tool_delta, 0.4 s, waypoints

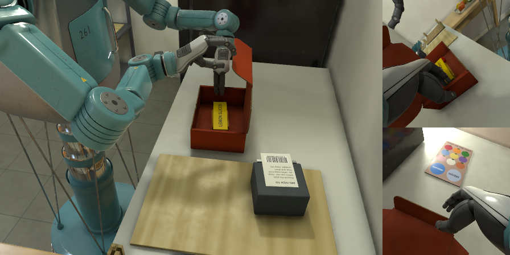R 90 403 800, 88 42 22, 45 -88 -14, 38, tips 15 21 124, 21 74 125, 4 73 126. L 92 603 966, 0 100 0, 10 0 100, 26, tips 15 -26 125, 21 -67 125, 4 -68 125. Base. Camera 675, 0 63 78, 100 1 0

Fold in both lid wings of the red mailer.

R451495470510507541503t500498500i500501500m500501500 L494507440513506477510t500505500i500494500m500495500 B500500500
